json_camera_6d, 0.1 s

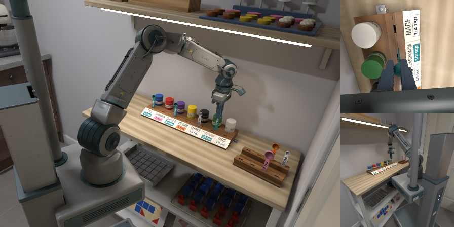R 229 4 1149, -4 86 50, -57 39 -72, 11. Base. Camera 1544, 6 -86 -50
{"arm": {"position": [0.229, 0.004, 1.149], "rotation": [0.824, 0.314, -0.472, -0.565, 0.394, -0.725], "gripper": 0.011}, "base": [0.000, 0.000, 0.000]}

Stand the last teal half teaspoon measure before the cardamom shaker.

{"arm": {"position": [0.214, -0.003, 1.163], "rotation": [0.827, 0.317, -0.465, -0.561, 0.396, -0.727], "gripper": 0.000}, "base": [0.000, 0.000, 0.000]}
